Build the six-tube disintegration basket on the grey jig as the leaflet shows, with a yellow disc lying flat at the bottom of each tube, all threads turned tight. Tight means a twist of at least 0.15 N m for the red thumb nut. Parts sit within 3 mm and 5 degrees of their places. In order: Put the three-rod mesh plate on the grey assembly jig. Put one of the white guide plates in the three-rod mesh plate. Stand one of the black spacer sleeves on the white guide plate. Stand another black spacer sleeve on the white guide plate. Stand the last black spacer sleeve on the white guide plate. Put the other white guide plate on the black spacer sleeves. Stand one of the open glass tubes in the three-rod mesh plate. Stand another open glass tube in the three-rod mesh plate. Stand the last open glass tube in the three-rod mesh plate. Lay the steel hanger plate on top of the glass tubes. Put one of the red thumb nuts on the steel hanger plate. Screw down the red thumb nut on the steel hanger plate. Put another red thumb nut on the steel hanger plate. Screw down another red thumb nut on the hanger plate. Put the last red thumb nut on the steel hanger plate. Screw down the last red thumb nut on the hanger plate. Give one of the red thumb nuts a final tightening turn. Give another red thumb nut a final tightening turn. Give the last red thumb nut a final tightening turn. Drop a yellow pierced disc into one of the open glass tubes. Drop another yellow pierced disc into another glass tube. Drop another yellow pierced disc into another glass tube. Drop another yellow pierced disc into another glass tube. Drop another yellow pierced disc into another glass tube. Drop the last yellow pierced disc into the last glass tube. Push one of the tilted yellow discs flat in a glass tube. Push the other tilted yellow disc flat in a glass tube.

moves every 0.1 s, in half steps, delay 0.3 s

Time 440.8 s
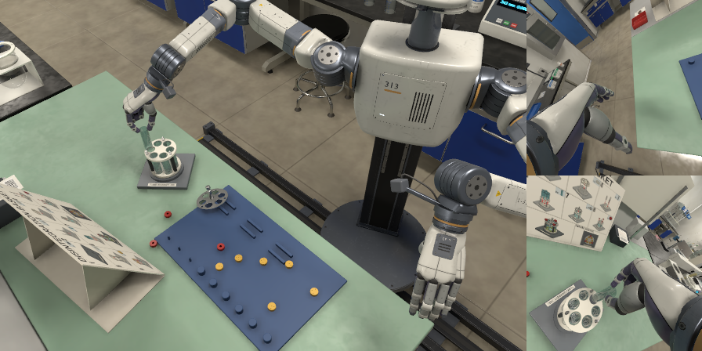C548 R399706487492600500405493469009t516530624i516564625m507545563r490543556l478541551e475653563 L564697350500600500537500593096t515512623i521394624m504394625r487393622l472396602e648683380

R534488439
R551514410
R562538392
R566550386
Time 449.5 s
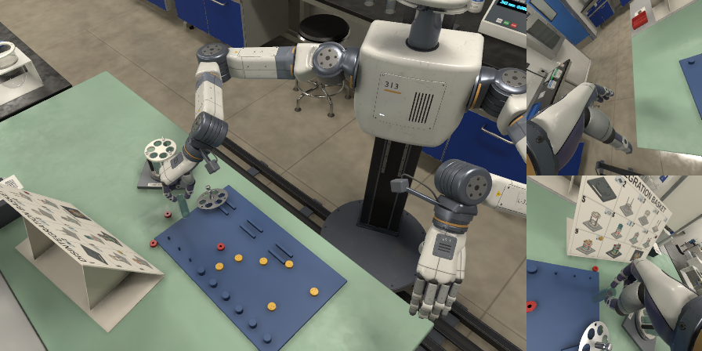C548 R429718435495600498405495470010t515529624i515563625m507544564r490540557l479540552e453678527 L564697350500600500537500593096t515512623i521394624m504394625r487393622l472396602e648683380

R434448618e554418598
R430452623
R430458623
R429464625
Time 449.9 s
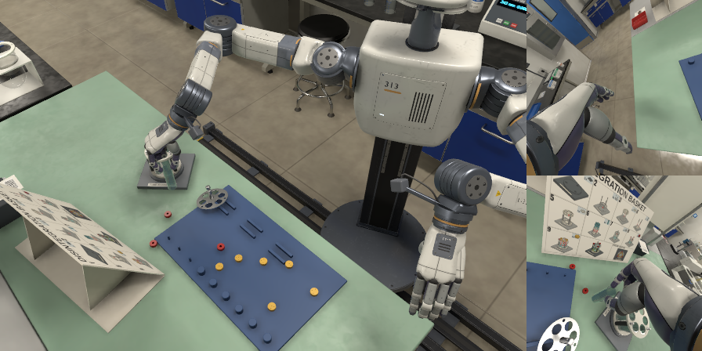C548 R419708452495600498405495470010t515529624i515563625m507545563r490542556l478541551e458666540 L564697350500600500537500593096t515512623i521394624m504394625r487393622l472396602e648683380

R434476614
R444494598
R462516565
R481534533
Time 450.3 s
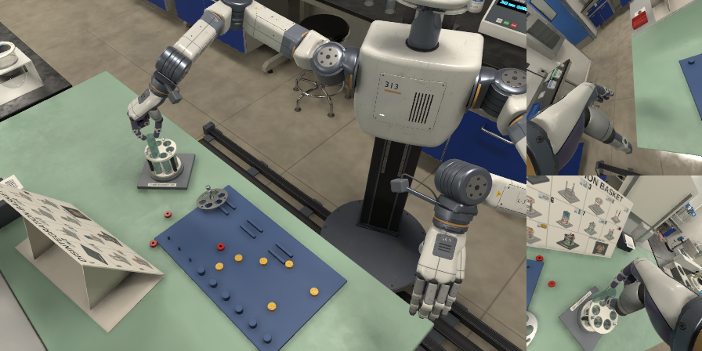C548 R406700476496600498405495470010t515529624i515563625m507545562r490543556l478542551e470654556 L564697350500600500537500593096t515512623i521394624m504394625r487393622l472396602e648683380

R494534510
R500522500
hold
hold
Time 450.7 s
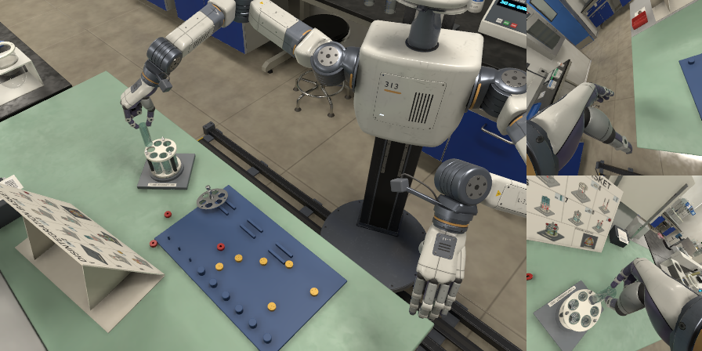C548 R399703487496600498405495470010t515529624i515563625m507545562r490543556l478542551e475651562 L564697350500600500537500593096t515512623i521394624m504394625r487393622l472396602e648683380

hold
hold
R502502500502500504500
R502506498504500506500
R502508500
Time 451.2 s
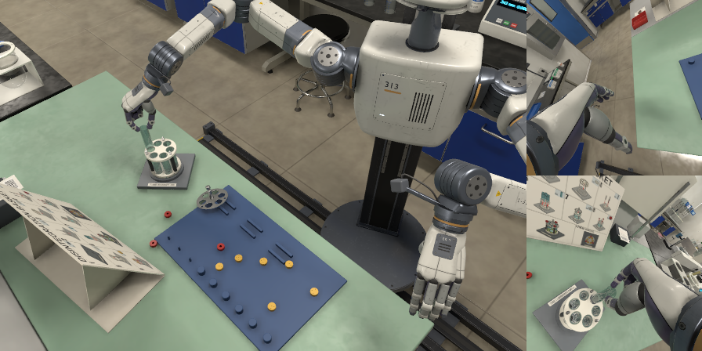C548 R399705487495600498405495470010t515529624i515563625m507545562r490543556l478542551e475651562 L564697350500600500537500593096t515512623i521394624m504394625r487393622l472396602e648683380

R500510498
R500510500
R500508500
R500508500
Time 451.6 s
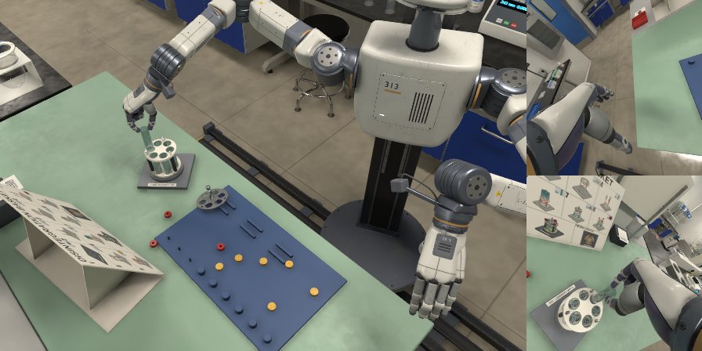C548 R399706487493600500405493470010t515529624i515563625m507545562r490543556l478542551e475651562 L564697350500600500537500593096t515512623i521394624m504394625r487393622l472396602e648683380

R500508500
R500508500
R500498500
hold
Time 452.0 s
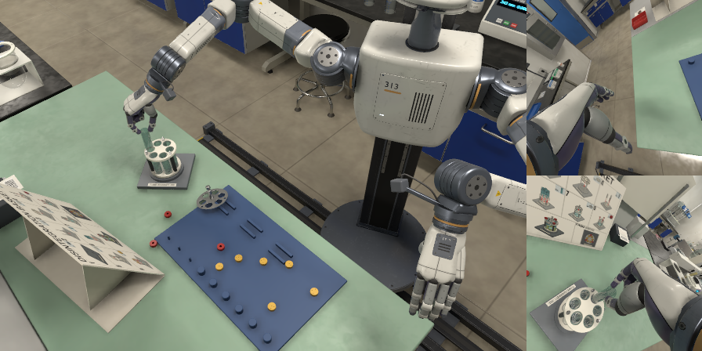C548 R399708487493600500405493470010t515529624i515563625m507545562r490543556l478542551e475651562 L564697350500600500537500593096t515512623i521394624m504394625r487393622l472396602e648683380

hold
hold
hold
hold
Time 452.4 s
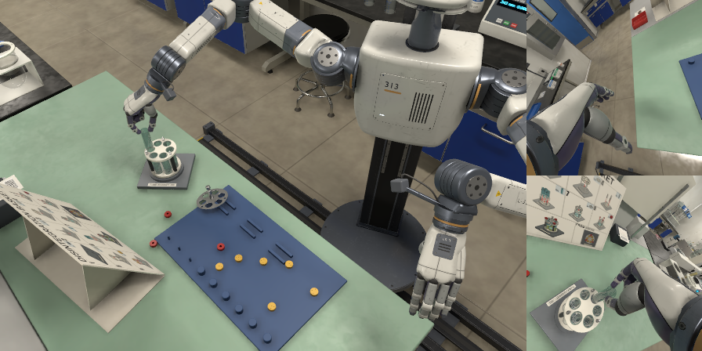C548 R399708487493600500405493470010t515529624i515563625m507545562r490543556l478542551e475651562 L564697350500600500537500593096t515512623i521394624m504394625r487393622l472396602e648683380

hold
R500496500
R500492500
R500492500
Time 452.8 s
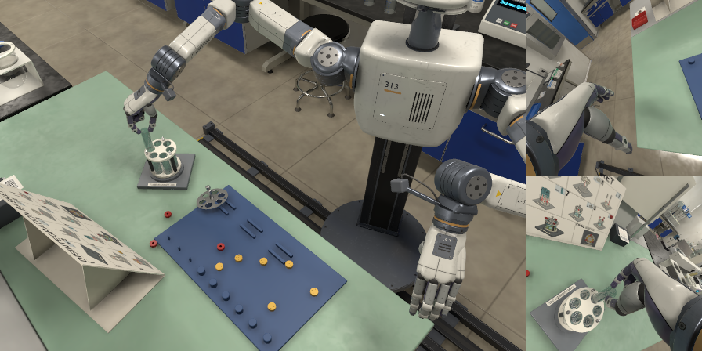C548 R399707487493600500405493470010t515529624i515563625m507545562r490543556l478542551e475651562 L564697350500600500537500593096t515512623i521394624m504394625r487393622l472396602e648683380

hold
R500498500
hold
hold
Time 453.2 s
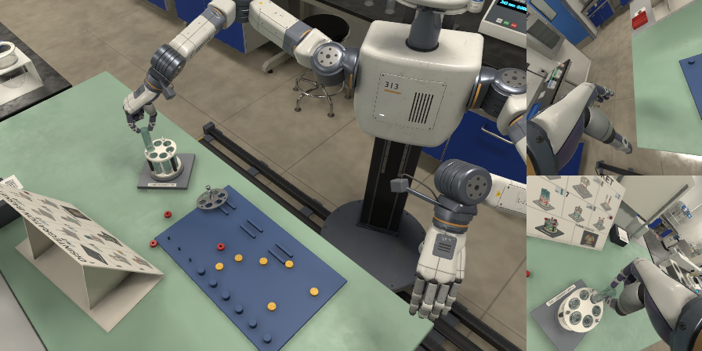C548 R399706487493600500405493470010t515529624i515563625m507545562r490543556l478542551e475651562 L564697350500600500537500593096t515512623i521394624m504394625r487393622l472396602e648683380

hold
R500500500500500502500t500511497
R500502500
R500504500
R500508500
R500510500
R500510500
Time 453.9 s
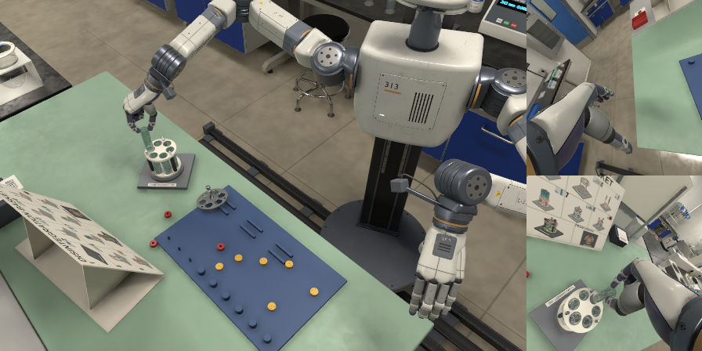C548 R399707487492600500405492470010t515529624i515563625m507545562r490543556l478542551e475651562 L564697350500600500537500593096t515512623i521394624m504394625r487393622l472396602e648683380

R500510500
R500498500
hold
hold
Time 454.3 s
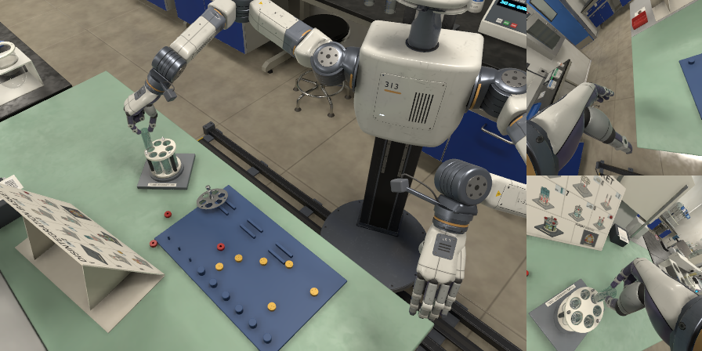C548 R399708487492600500405492470010t515529624i515563625m507545562r490543556l478542551e475651562 L564697350500600500537500593096t515512623i521394624m504394625r487393622l472396602e648683380

hold
hold
hold
R500496500
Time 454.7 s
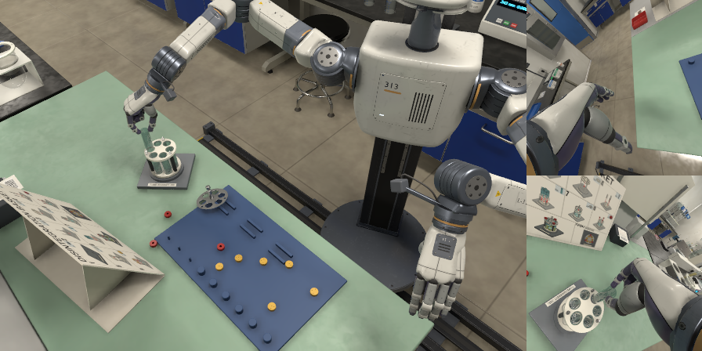C548 R399708487492600500405492470010t515529624i515563625m507545562r490543556l478542551e475651562 L564697350500600500537500593096t515512623i521394624m504394625r487393622l472396602e648683380

R500490500
hold
hold
hold
